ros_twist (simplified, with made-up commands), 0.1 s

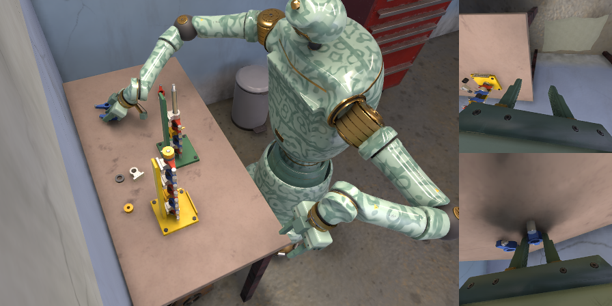R 711 -366 17, 59 -33 -74, 50 87 1, 28. L 402 403 177, 41 -9 -91, 21 98 0, 55. Base. Camera 759 621 1018, -32 -51 -80, -90 44 8

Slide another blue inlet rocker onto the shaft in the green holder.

right_twist: {linear: {x: -0.052, y: 0.032, z: 0.059}, angular: {x: 0.00, y: 0.00, z: 0.00}}
right_gripper: {position: 0.018}
left_twist: {linear: {x: 0.000, y: 0.000, z: 0.000}, angular: {x: 0.00, y: 0.00, z: 0.00}}
left_gripper: {position: 0.055}
cmd_vel: {linear: {x: 0.000, y: 0.000}, angular: {z: 0.00}}
